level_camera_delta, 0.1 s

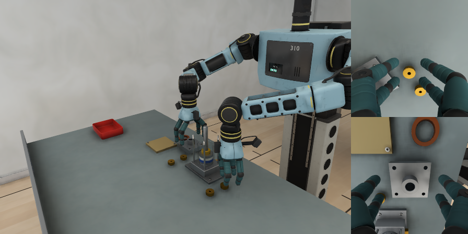R 32 474 966, 0 100 0, 84 0 55, 94, tips 19 -55 131, 19 55 131, -19 55 131, -19 -54 131. L 141 487 694, 0 100 0, 5 0 -100, 34, tips 18 25 131, 19 -25 131, -19 -25 131, -19 25 131. Base. Camera 530, -2 37 93, 100 6 0

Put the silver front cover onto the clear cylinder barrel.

R501526500500500500501t500500500i500500501m500500500r500500500 L500500500t500500500i500500500m500501500r500500500 B500500500
